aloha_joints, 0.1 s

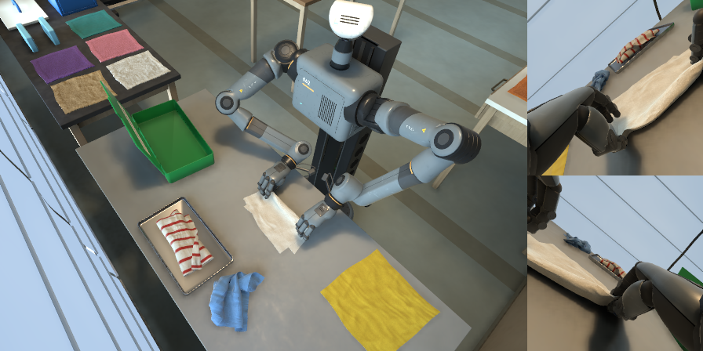R joints 61 26 -111 119 -15 -107 121, 408 56 27, 54 2 -84, 84 2 54, 0, tips 16 39 124, 24 49 125, 6 49 124, -13 48 121. L joints -41 128 -10 140 -24 -37 137, 396 265 42, 15 -2 -99, -99 7 -15, 35, tips 17 -21 124, 26 -73 125, 6 -73 125, -15 -73 121. Torso joints 631. Base. Camera 904 588 1106, -40 -45 -80, -77 64 3
[-0.717, 2.230, -0.182, 2.443, -0.414, -0.653, 2.387, 0.37, 0.017, -0.021, 0.124, 0.026, -0.073, 0.125, 0.006, -0.073, 0.125, -0.015, -0.073, 0.121, 1.069, 0.446, -1.940, 2.081, -0.266, -1.869, 2.113, 0.00, 0.016, 0.039, 0.124, 0.024, 0.049, 0.125, 0.006, 0.049, 0.124, -0.013, 0.048, 0.121, 0.631, 0.000, 0.000, 0.000]

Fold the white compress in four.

[-0.403, 2.267, -0.457, 2.456, -0.429, -0.523, 2.431, 0.37, 0.017, -0.020, 0.124, 0.026, -0.073, 0.125, 0.006, -0.073, 0.125, -0.015, -0.073, 0.121, 1.070, 0.448, -1.940, 2.083, -0.266, -1.870, 2.113, 0.00, 0.022, 0.078, 0.103, 0.022, 0.027, 0.114, 0.006, 0.036, 0.118, -0.013, 0.049, 0.121, 0.630, 0.000, 0.000, 0.000]
